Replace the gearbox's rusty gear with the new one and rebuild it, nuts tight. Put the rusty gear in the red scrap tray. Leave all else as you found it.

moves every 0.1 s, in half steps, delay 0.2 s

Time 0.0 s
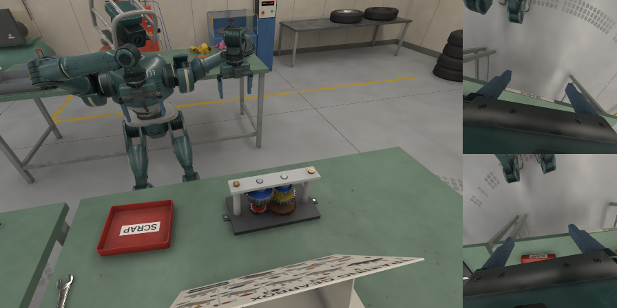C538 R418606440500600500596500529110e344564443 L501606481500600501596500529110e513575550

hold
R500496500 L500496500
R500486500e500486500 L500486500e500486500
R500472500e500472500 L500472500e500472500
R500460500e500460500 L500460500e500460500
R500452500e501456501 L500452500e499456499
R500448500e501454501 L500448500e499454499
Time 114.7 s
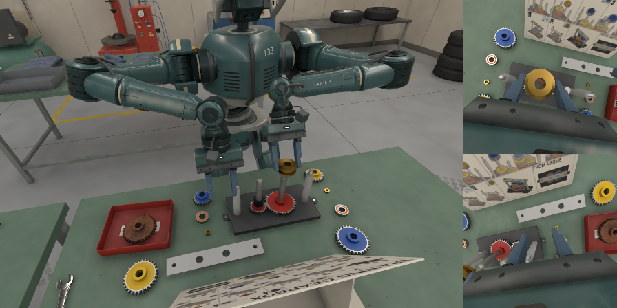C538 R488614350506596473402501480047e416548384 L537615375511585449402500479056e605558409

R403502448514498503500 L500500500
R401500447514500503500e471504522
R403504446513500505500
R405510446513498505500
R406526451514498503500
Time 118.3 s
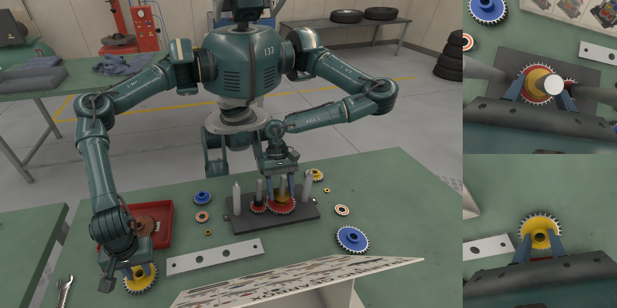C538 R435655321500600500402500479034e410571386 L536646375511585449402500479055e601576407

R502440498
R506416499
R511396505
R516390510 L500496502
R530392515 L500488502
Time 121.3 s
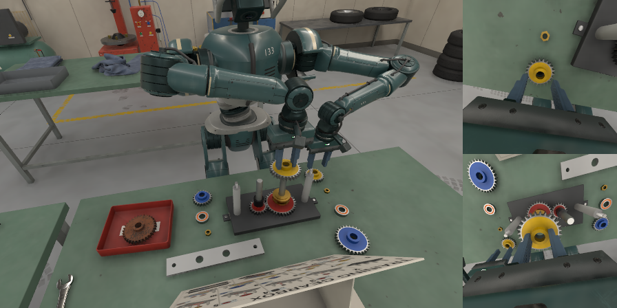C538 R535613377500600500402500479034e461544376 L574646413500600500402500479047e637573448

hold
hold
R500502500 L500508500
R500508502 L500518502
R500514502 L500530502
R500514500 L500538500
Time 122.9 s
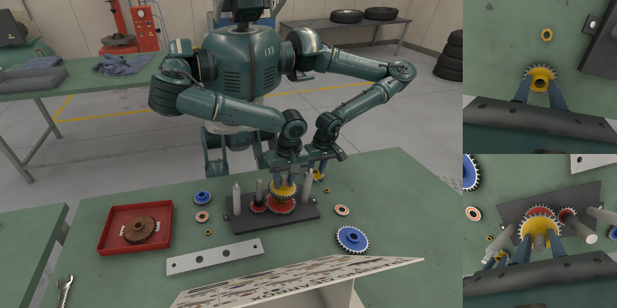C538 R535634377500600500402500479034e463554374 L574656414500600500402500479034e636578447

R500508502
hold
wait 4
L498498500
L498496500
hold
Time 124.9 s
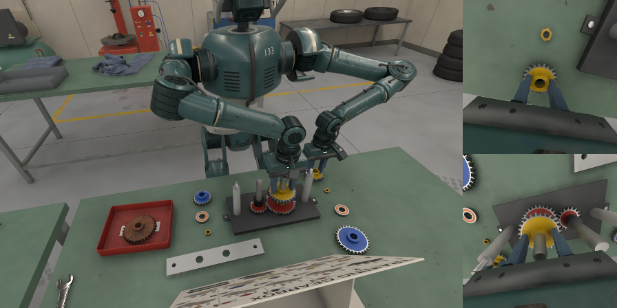C538 R535637377500600500402500479047e464557374 L574653414500600501402500479034e637576448

R500432500 L490398492e503452495
R492414500 L481394485e495454478
R477408503e485472503 L468398479e484458462
R451426510e445454508 L455406470e474458443
R417462512e418458509 L444418459e458458429
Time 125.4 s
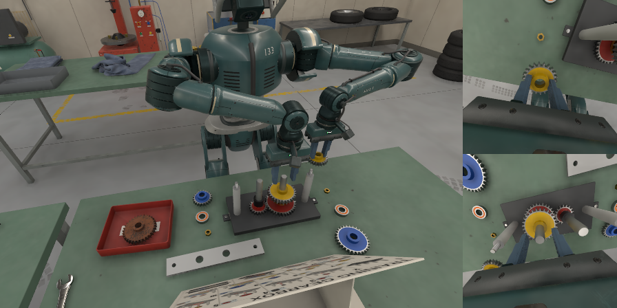C538 R534624377500600500402500479047e462550375 L571631412500600500402500478034e637567447

R396490516 L433434452e447466417
R392500517 L424448446e439470415
R391500519 L417464441e429474415
R389500519 L413476438e422480419
R393506519 L413486438e416488426
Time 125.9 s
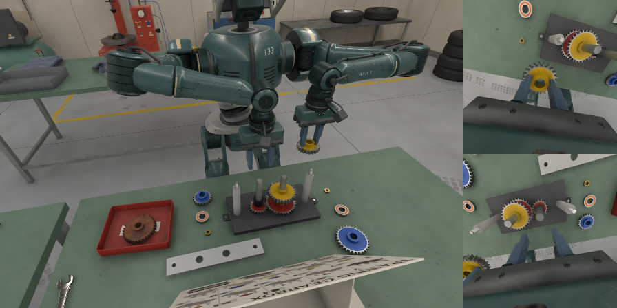C538 R514615380501600499402500479047e440542377 L556612401500600501402500479034e626557428

R394514518 L411494437e416492434
R400526517 L413498438
R404544516 L413500438
R417564516 L417506441
R432582512 L426516447
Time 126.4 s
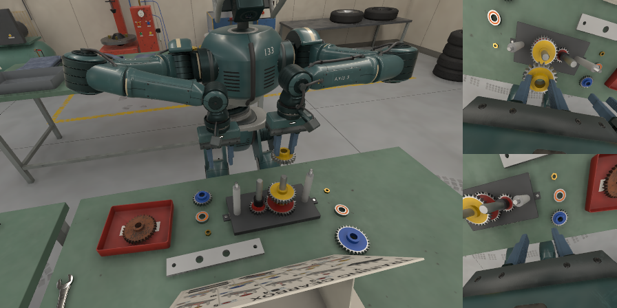C538 R486617385501600499402500479047e412546387 L533608384500600501402500478034e604554409

R453590508 L449524460
R472592506e491538502 L478528479
R487576503 L497522495
R494552501 L502510500
R498528500500500500500
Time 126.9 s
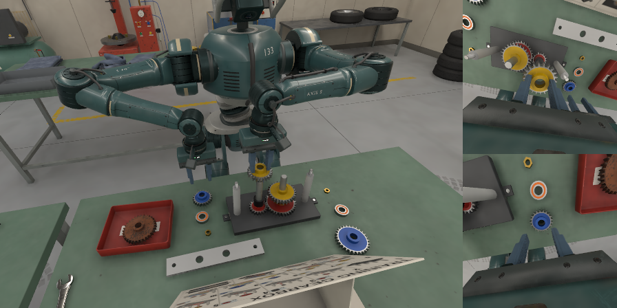C538 R470638388500600500402500479047e399558394 L517613373500600500402500478034e586557401

hold
hold
hold
hold
L500498500
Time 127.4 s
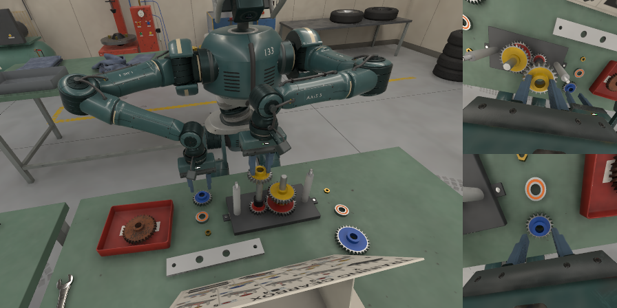C538 R469646388500600500402500479047e400561393 L518615373500600500402500478034e587558401

L500500500
R502500500
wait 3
R500508500 L502504500e500498500
R498518500 L502510500500502500500e502500500
R498530500e503522497 L502514500e502504500
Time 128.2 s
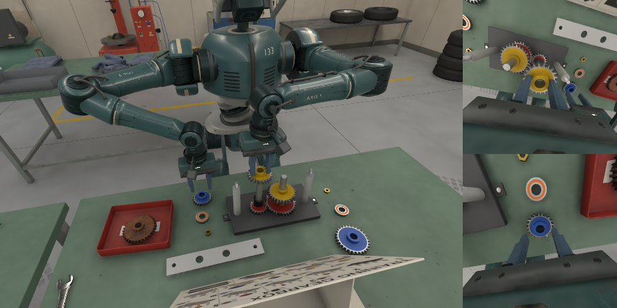C538 R469646388500600500402500479047e400561393 L518615373500600500402500478034e587559401

R500538500e502534498 L500516500e504506501
R500534500 L500516500
R500524502500498500460 L500516500
R500512500500500500460 L500524500
R500504500500500500460 L500536500
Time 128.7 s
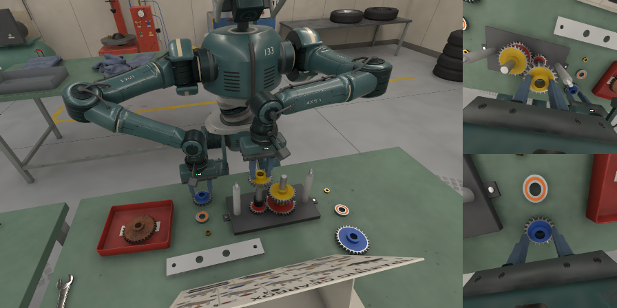C538 R469654388500600500402500479047e402567392 L518620373500600500402500479034e587560401

R500500500500500500464 L500550500
L502558500
L502552500
L500540500
L500528500
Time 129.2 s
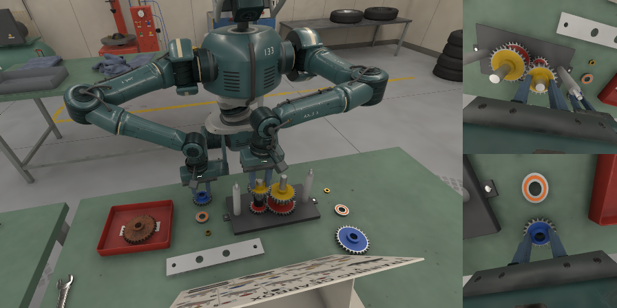C538 R469655388500600500402500478034e402567392 L518630373500600500402500479034e587566400

L500520500
L500510500
hold
hold
L500498500
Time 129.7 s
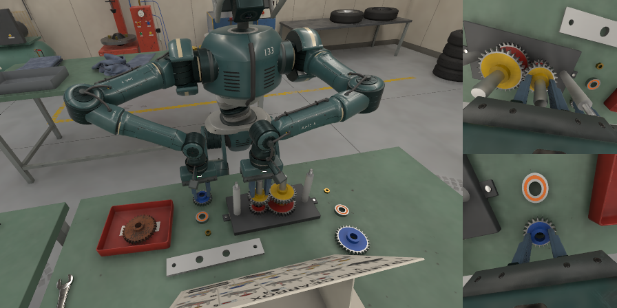C538 R469655388500600500402500478034e402567392 L518638373500600500402500479034e586570400

L500500500500500500513
hold
hold
hold
R500498500
R500488500
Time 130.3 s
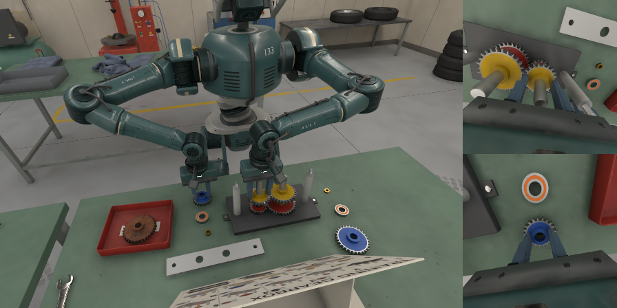C538 R469655388500600500402500478034e402567392 L518638373500600500402500479047e586570400

R500472500
R502446498
R502422498 L502498500
R509404498 L502486500
R517398498e497454505 L500470500e504476499
R530398494e518448492 L500442500
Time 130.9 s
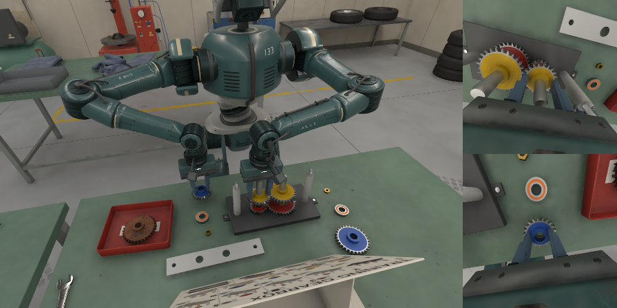C538 R469643388500600500402500478034e399561394 L518638373500600500402500479047e586570400

R543404493 L502418498
R557412490 L518406494
R570426489 L538418486
R585438484 L570448470
R594454484 L593482461e560488526
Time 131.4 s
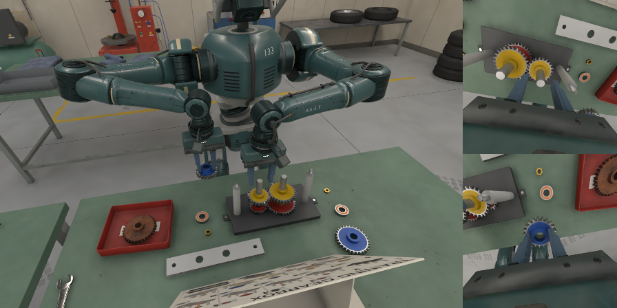C538 R478620386500600500402500478034e404551391 L519622372500600500402500479047e588562401

R598470483 L604498457500500500500
R602480484e602476465 L604500455
R606488483e605484470 L606502456
R604494482e601492477 L604502457
R602498484 L604508455
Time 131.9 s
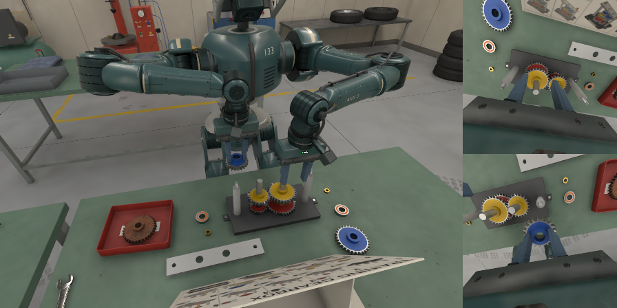C538 R505609382499600500402500478034e434542379 L545615362500600500402500479047e605559409

R602502484 L604516455498498500500
R589510485 L597532460
R574520488 L590548463
R543528491 L574572469e509528506
R515526495 L557588474
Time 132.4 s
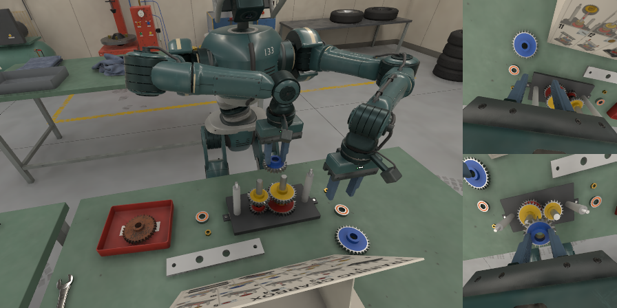C538 R531610378499600500402500478034e459544376 L572620351499600500402499479047e613564414

R500516498 L536594483
L521590490
L509568496
L502542498
L500520500
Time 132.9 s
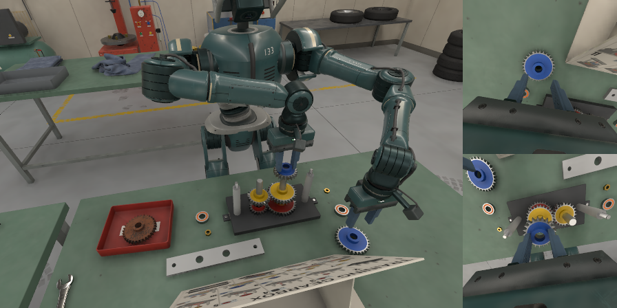C538 R535614377500600500402500478034e461547375 L583640347499600501402500479047e612572414

hold
hold
hold
R500504502 L500506502
R500512502 L500518502
R498516502 L500532502
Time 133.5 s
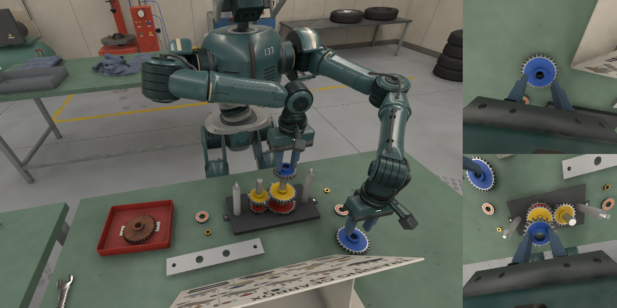C538 R535614377500600500402500478034e461547375 L583646346500600500402500479047e611575414

R500516500 L500536500
R500516500 L500534502
R500516500 L500524500498500500460
R500526500 L500512500498500500460
R500536500 L500504500500500500460
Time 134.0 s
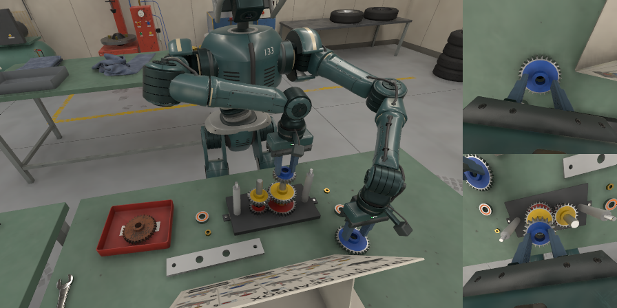C538 R535619377500600500402500478034e461549375 L583654347500600500402500479047e610579413

R500540502
R500536502
R500530502
R500522502
R500512500
